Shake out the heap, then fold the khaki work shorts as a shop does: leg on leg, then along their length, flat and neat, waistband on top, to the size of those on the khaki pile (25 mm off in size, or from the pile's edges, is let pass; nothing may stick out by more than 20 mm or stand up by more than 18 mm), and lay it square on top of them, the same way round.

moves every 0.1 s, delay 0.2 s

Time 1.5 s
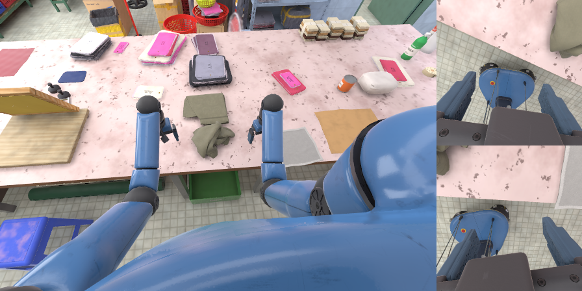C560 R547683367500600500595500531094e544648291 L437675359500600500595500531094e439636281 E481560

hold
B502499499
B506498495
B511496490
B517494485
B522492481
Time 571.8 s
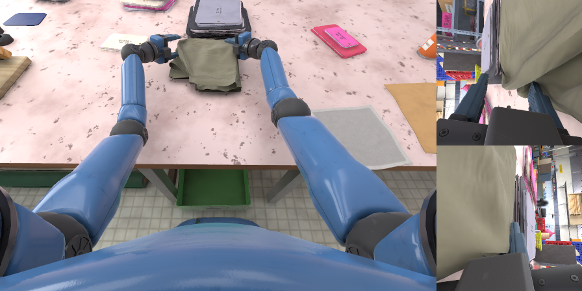C560 R508618453440528575483404522007e546597329 L454618447556531577482595475060e431611323 E500560

hold
L500499500
L501497500
L502495500
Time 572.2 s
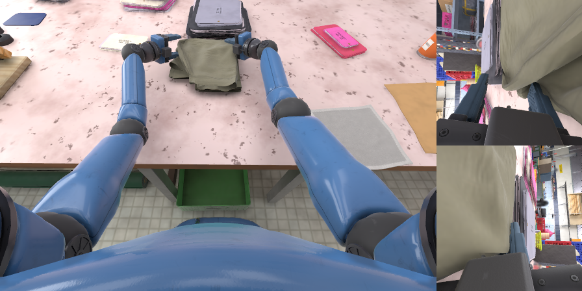C560 R508618453440528575483404522007e546597329 L454617447556531577482595475060e431610323 E500560

L502495501
L503495502
L504495502
L504495502
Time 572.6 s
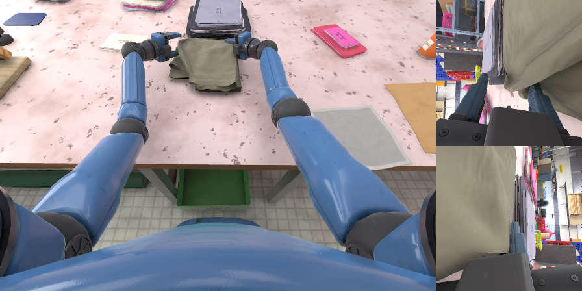C560 R508618453440528575483404522007e546597329 L455615447556531577482595475060e432609324 E500560

L504495503
L504495503
L504496502
L503498502
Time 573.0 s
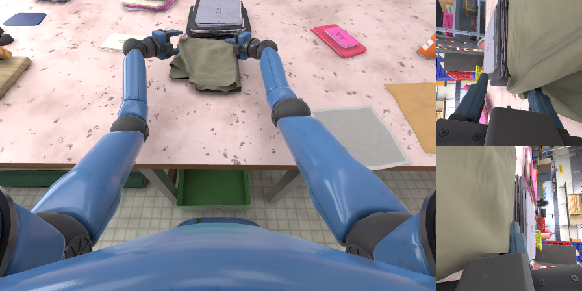C560 R508618453440528575483404522007e546597329 L457613449556531577482595475060e433608325 E500560

L502499501
L502499500
hold
L500500500
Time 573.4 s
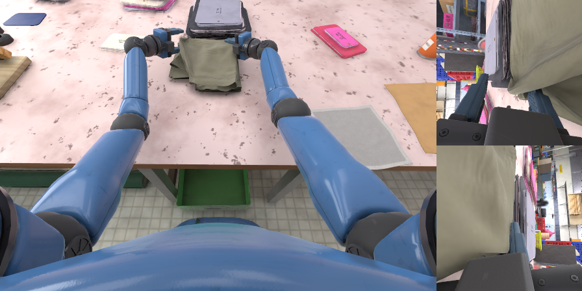C560 R508618453440528575483404522007e546597329 L458613449556531577482595475060e433607325 E500560

hold
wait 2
L500498499
L500497498501501500500
L500496498
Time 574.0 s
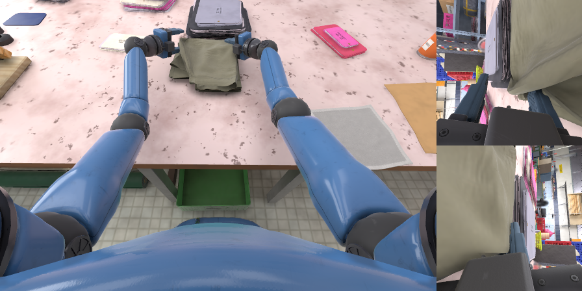C560 R508618453440528575483404522007e546597329 L458613449556531577482595475060e433607325 E500560

L500495497501501499500
L501494497501501499500
L501493497501501499500
L503493498501502499500
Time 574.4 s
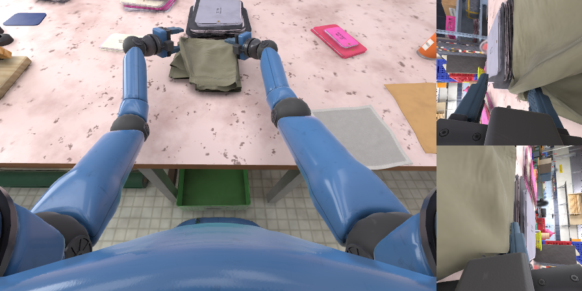C560 R508618453440528575483404522007e546597329 L458611448557529577483596477060e433608325 E500560

L504495499
L503496499
L503497499
L502498500501500499500
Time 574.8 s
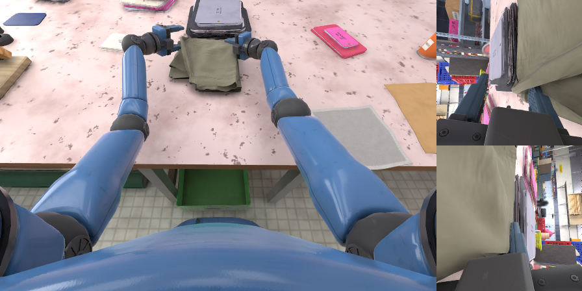C560 R508618453440528575483404522007e546597329 L459609447559528576483596478060e433608325 E500560

hold
hold
hold
hold
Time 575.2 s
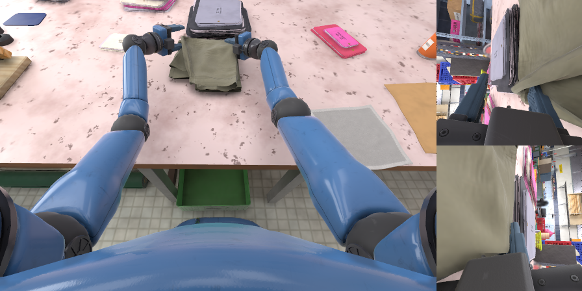C560 R508618453440528575483404522007e546597329 L459608447559527576484596479060e433608325 E500560

L498501499
L496503498500501500500
L495504497
L494505496501501500500
L492505494501501499500
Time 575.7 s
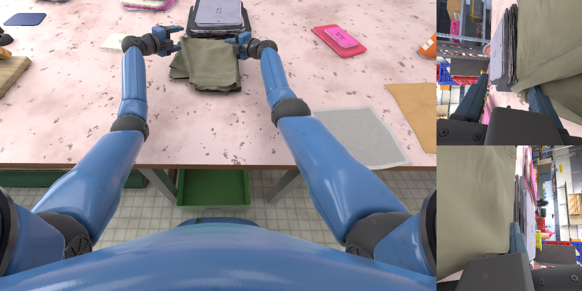C560 R508618453440528575483404522007e546597329 L458610447560527575484596479060e432608324 E500560

L490504493501501499500
L490503493501502500500
L491502492501502500500
L491501490500502499500
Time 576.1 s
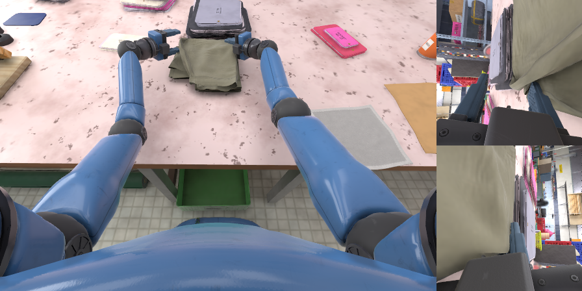C560 R508618453440528575483404522007e546597329 L454612444562525575484597481060e430611322 E500560

L491501489500502499500
L492501490501502500500
L494500491501502500500
L495500492
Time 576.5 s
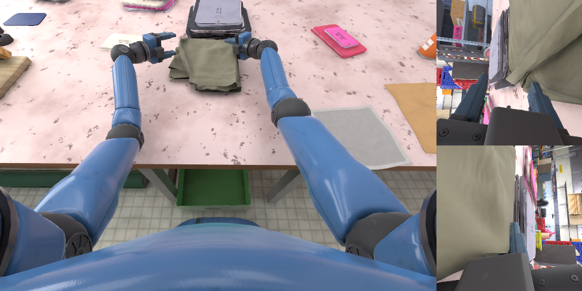C560 R508618453440528575483404522007e546597329 L450612440564524573484597481060e428613321 E500560

L496500494
hold
L500499499500501500500
L500499500
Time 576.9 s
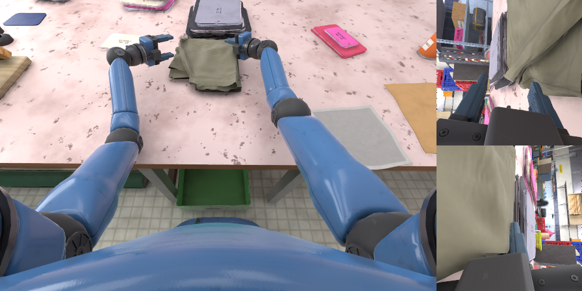C560 R508618453440528575483404522007e546597329 L448613437565524572484597482060e426616318 E500560

hold
hold
L502500502500499500500
L505500504499498500500
L507500506498498501500
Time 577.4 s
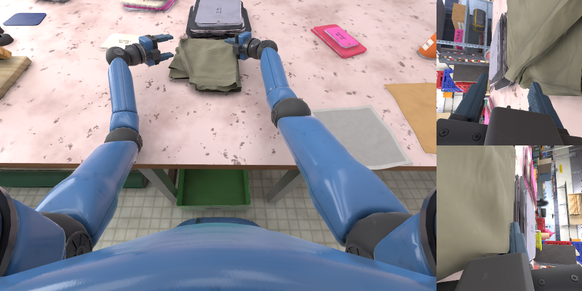C560 R508618453440528575483404522007e546597329 L448612438565524572484597482060e426615319 E500560

L508500507498497502500
L508501507498496502500
L507503505498496502500
L505508503
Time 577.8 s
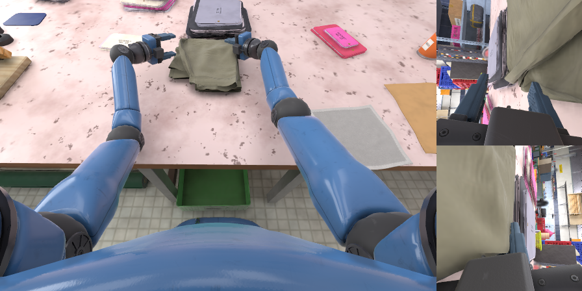C560 R508618453440528575483404522007e546597329 L451613440562527574483596479060e429614320 E500560

L503513502
R500499500 L498510500
R499498500 L493504498
R498497499 L489501496
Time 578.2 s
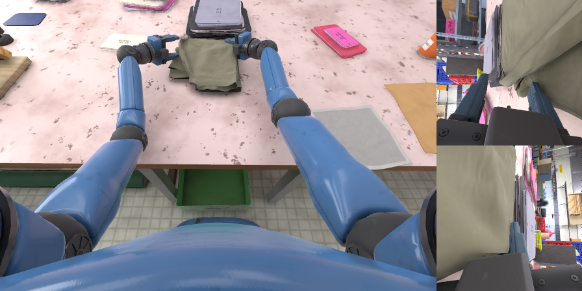C560 R508618453440528575483404522007e546597329 L453616442559529575482596477060e430614320 E500560

R497496499 L486501494
R493496500 L485501494
R489496500 L486500494
R487497499 L487499495
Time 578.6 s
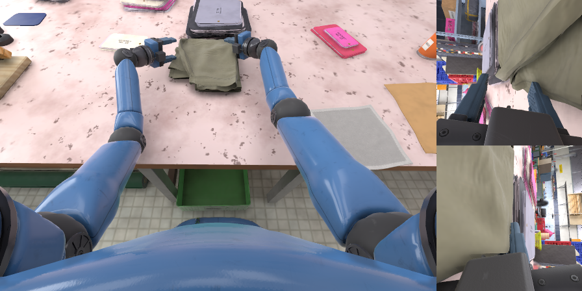C560 R507617453440528575483404522007e545597329 L448618440559529575482596477060e427616318 E500560

R488498499 L487499497
R491499500 L487498499
R492499500 L487497501
R493499500 L488495503
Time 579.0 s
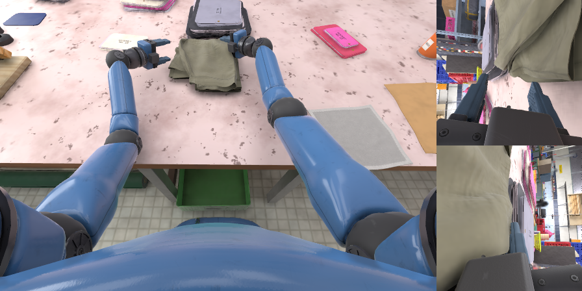C560 R502616453440528575483404522007e543596329 L442618439559529575482596477060e425616318 E500560

R494499500 L490494504
R496499499 L493496503
R497500499 L495497502
L497498502
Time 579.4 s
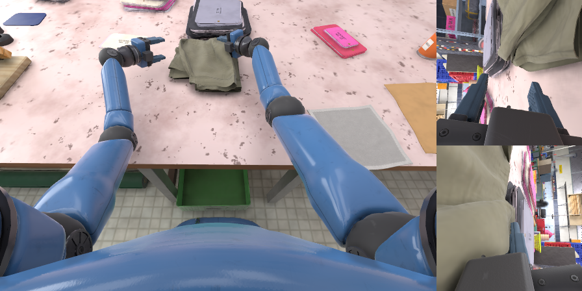C560 R499616453440528575483404522007e541596329 L437616440559529575482596477060e422613320 E500560

hold
hold
L500500499
hold
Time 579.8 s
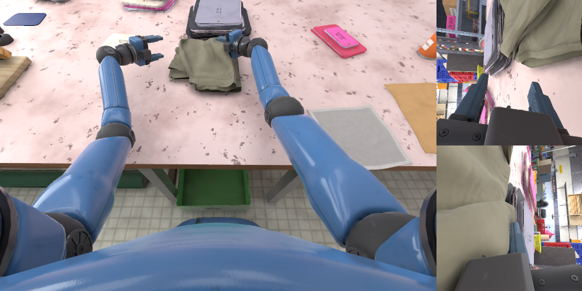C560 R498616453440528575483404522007e541596329 L436615441559529575482596477060e422612320 E500560

hold
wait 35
L500498500500499502474
L501497501501499505500
L502495501502499507500
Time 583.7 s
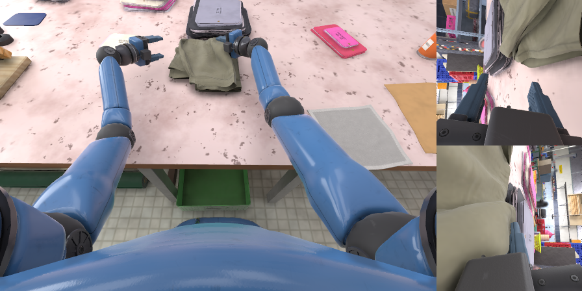C560 R498616453440528575483404522007e541596329 L436615440559529575482596477060e422612320 E500560

L502493501502498509500
L503492502501497512500
L504492503502497514500
L505492503502497514500
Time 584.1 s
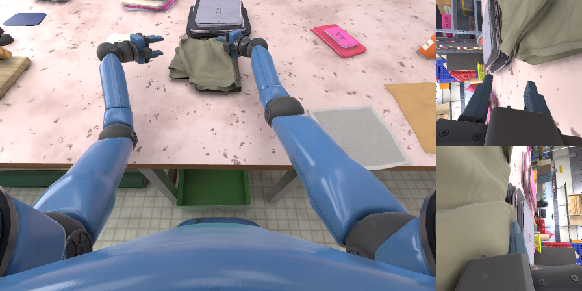C560 R498616453440528575483404522007e541596329 L436613441554533577473594479040e423613320 E500560

L506494503502497514500
L506494504502497514500
L507495505502496514500
L508495505503496514500
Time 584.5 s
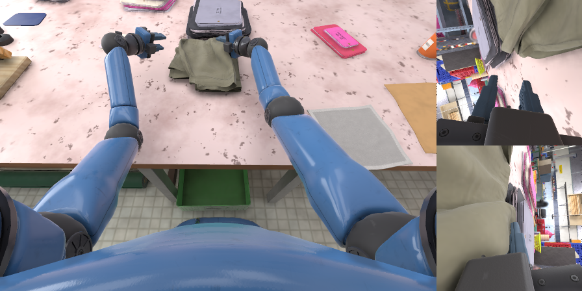C560 R498616453440528575483404522007e541596329 L439610443541542581452585480034e429613321 E500560

L508497504502497513500
L508499505501498514500
L510499506500498514500
L513500506499499514500
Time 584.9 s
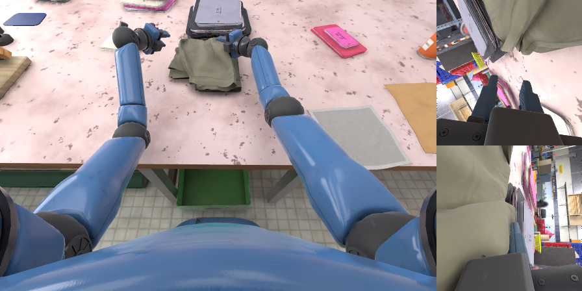C560 R498616453440528575483404522007e541596329 L442609445528546584436574480034e434612322 E500560

L515500507499500514500
L517500508498500514500
L517500509498499514500
L516500509498499515500
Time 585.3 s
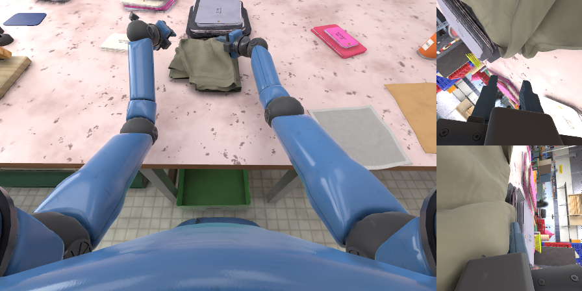C560 R498616453440528575483404522007e541596329 L448609448516552584422558479034e441608325 E500560

L513502508498499514500
L509503507499500511500
L505507506499500507500
L502512506499500504500
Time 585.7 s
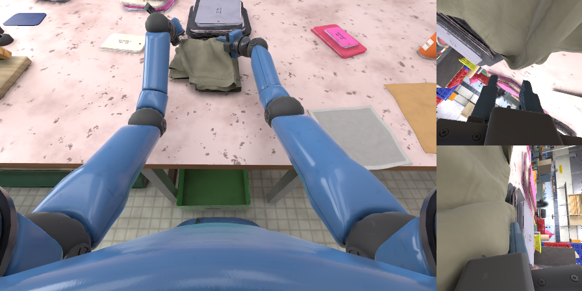C560 R498616453440528575483404522007e541596329 L455610452503556583411540476034e448602328 E500560

L500516505
L500515503
L500511502
L500505501
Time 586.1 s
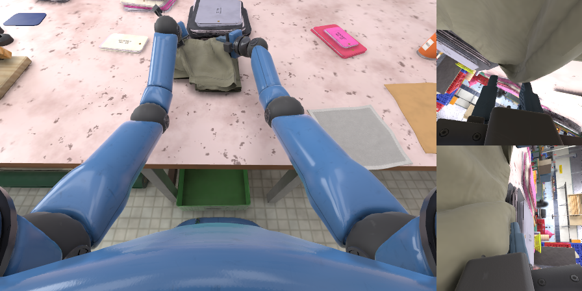C560 R498616453440528575483404522007e541596329 L456615454500557582409535476034e449601329 E500560

hold
hold
L500500500500500500466
hold
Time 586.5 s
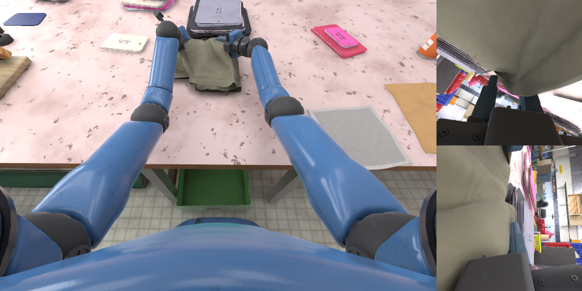C560 R498616453440528575483404522007e541596329 L456618455500557582409535476034e449601329 E500560

hold
hold
hold
hold
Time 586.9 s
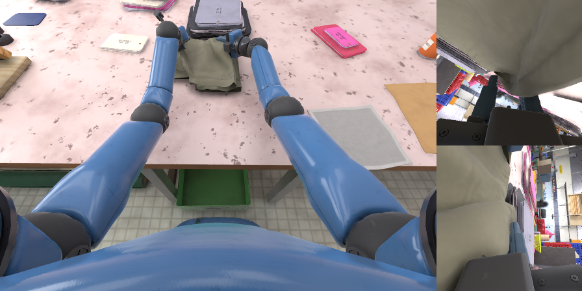C560 R498616453440528575483404522007e541596329 L456618455500557582409535476020e449601329 E500560

hold
hold
L499500500
hold
hold
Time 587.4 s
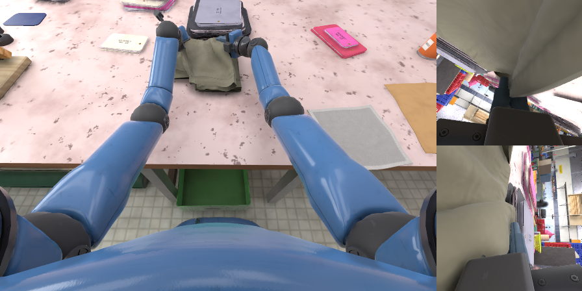C560 R498616453440528575483404522007e541596329 L456618455500557582409535476006e449601329 E500560

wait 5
L498500499501499498500
L496500499501499495500
L494499500501499492500
L493499500502499490500
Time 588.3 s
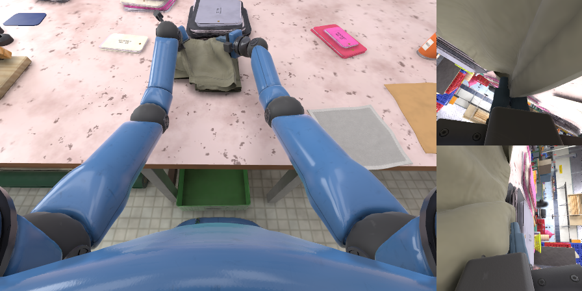C560 R498616453440528575483404522007e541596329 L455618455501557582410537476006e448602328 E500560

L493500500502499488500
L491500500502499486500
L491498500503498486500
L492499499503498486500
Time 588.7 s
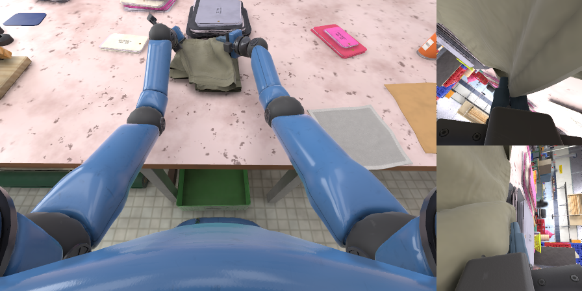C560 R498616453440528575483404522007e541596329 L452618455509554584418552475006e443604327 E500560

L492500499502499486500
L492500499501501485500
L491500499500501485500
L492501499500501485500
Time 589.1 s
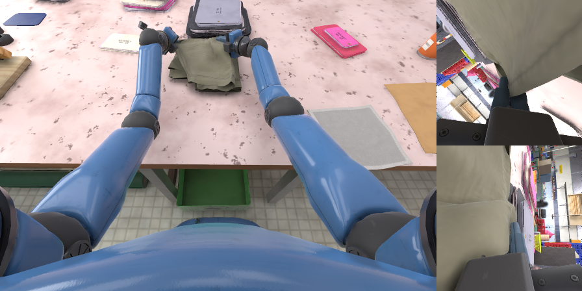C560 R498616453440528575483404522007e541596329 L449618455518548586432569476006e439606326 E500560

L492501499500501486500
L493501499500501486500
L494501500501501487500
L495501499501501489500
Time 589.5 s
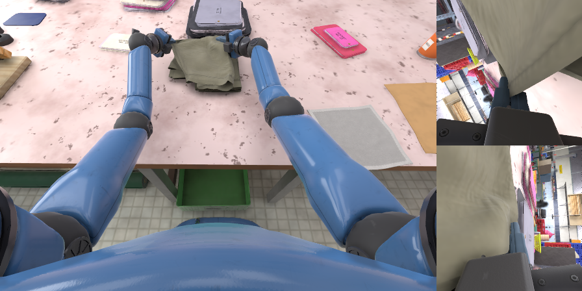C560 R498616453440528575483404522007e541596329 L445618454530543585449582476006e434606326 E500560

L495501499500500492500
L497501499500500494500
hold
L500500500500500499500
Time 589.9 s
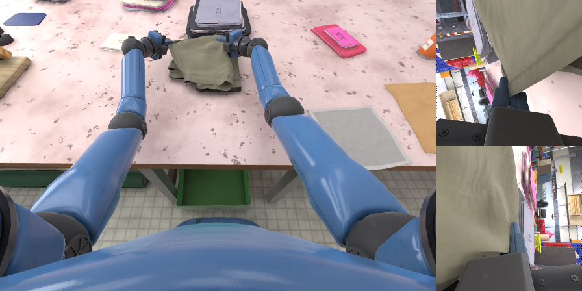C560 R498616453440528575483404522007e541596329 L443619454537538585462589477006e431606325 E500560

L500499500
hold
hold
hold
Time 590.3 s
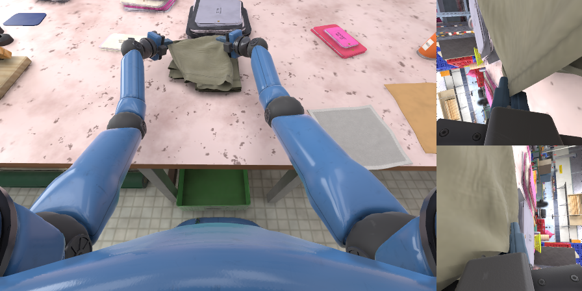C560 R498616453440528575483404522007e541596329 L443619454538537585463590477006e431606326 E500560

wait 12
R502500500 L502499499
R505500500 L505499499499500499500
R508500500 L508499498498499499500
R511501499 L511498498498499499500
R513501499 L513499497498499498500
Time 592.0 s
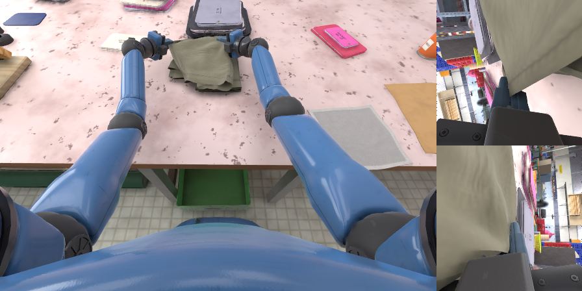C560 R500616453440528575483404522007e542596329 L444619454538538585464590476006e432607325 E500560

R514502499 L514499497498499498500
R513502499 L514498497498499498500
R512501499 L512498498
R509500500 L509498498499500499500
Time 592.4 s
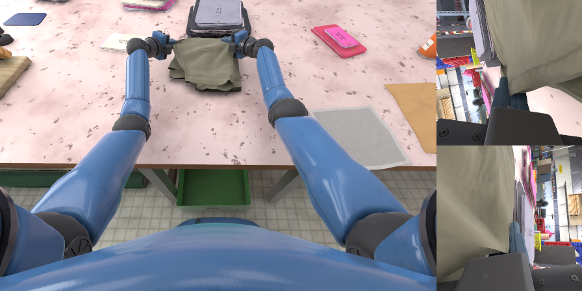C560 R505617453440528575483404522006e545598329 L450618453537539584467590473006e435608325 E500560

R506500500 L506499499
hold
hold
L500499499
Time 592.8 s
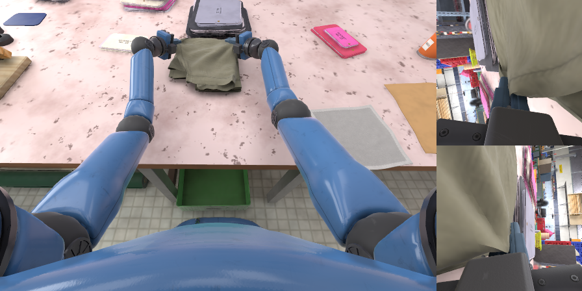C560 R509617453440528575483404522007e547598329 L453618452538540583468590471006e436609325 E500560

hold
hold
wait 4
R501499500500500500519 L500498500500499500520
R501498500
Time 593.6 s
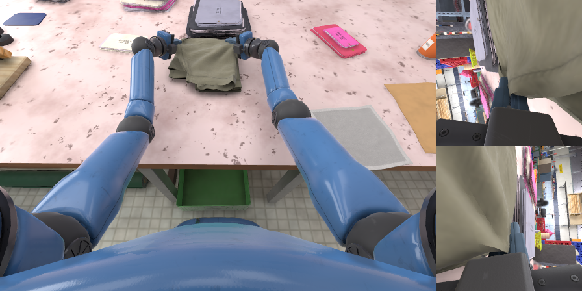C560 R509617453440528575483404522007e547598329 L454618452538540583468590471006e436609324 E500560

L500497500
R501498499 L500497500
L500497499
R500498500 L500497499
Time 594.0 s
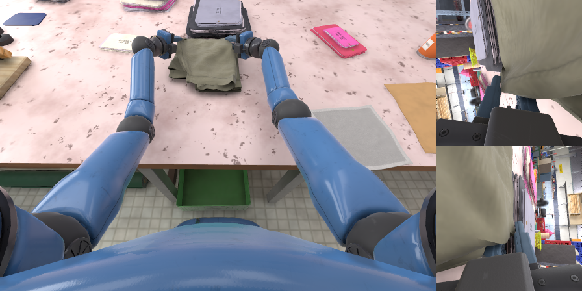C560 R509617453440528575483404522025e547598329 L453617452537540584468590471026e437609325 E500560

hold
hold
hold
hold
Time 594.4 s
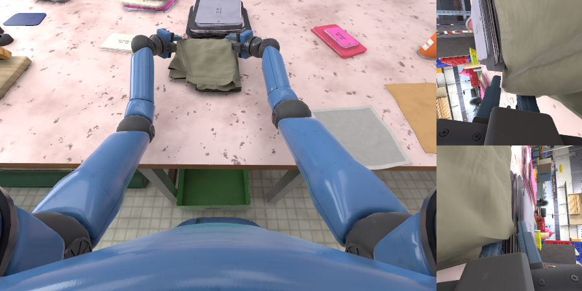C560 R509616453440528575483404522026e547598329 L453617452537540584468590471026e436609325 E500560

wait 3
R503500498 L497499499
R507500496 L493499497
R510499493 L489499494
R513499491 L486499493
R515499489 L484499491
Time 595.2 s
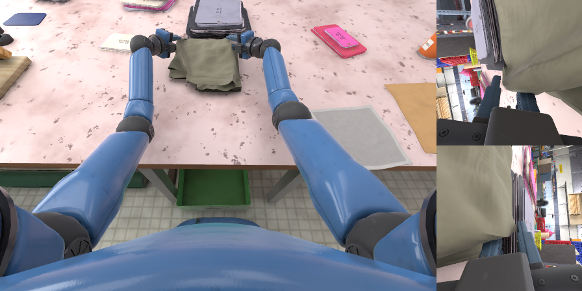C560 R511617452440528575483404522026e547600328 L452616452537540584468590471026e436609324 E500560

R516499488 L485498489
R517498487 L485497488
R516497487 L486496488
R516495486 L487494487
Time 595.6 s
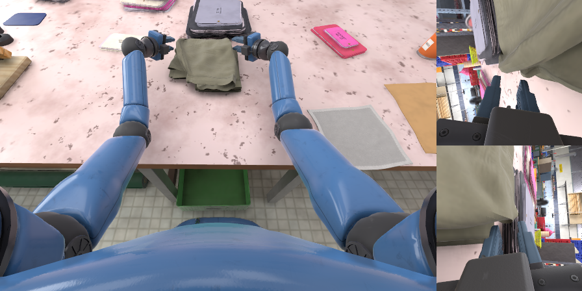C560 R518616447440528575483404522026e552610323 L445616447537540584468590471026e432614321 E500560

R515492486 L488494486
R513492487 L491493486
R511492489 L493494488
R508494492 L494495491
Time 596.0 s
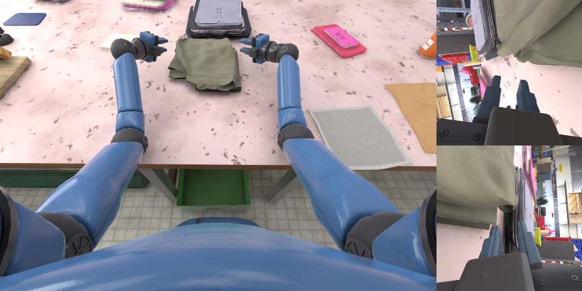C560 R525614441440528575483404522026e555616318 L439614441537540584468590471026e429618317 E500560

R505496494 L496496494
L499498496
hold
R500499500
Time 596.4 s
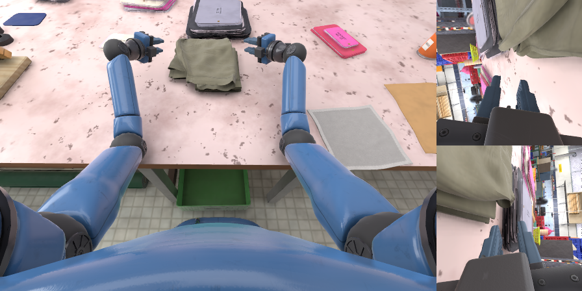C560 R528612437440528575483404522026e556618317 L437612438537540584468590471026e428619316 E500560

hold
hold
R500495500e500496500 L500496500e499495501
R500488500e500489500 L500489500e499488501
R500480499e500482500 L500481500e499481501
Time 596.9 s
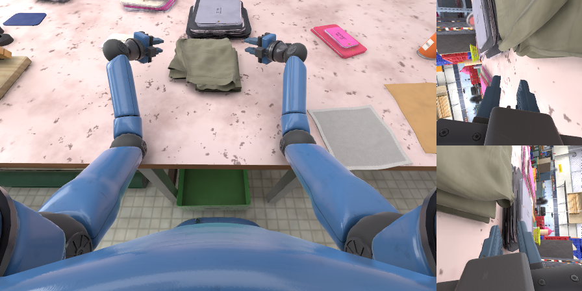C560 R528612437440528575483404522026e556617317 L437612438537540584468590471026e428619316 E500560

R500475499e500478501 L500475499e499477501
R500473499e500477501 L500472499e499476502
R500476500e500478501 L500475500e499477502
R500480500e500479500 L500480500e500479501
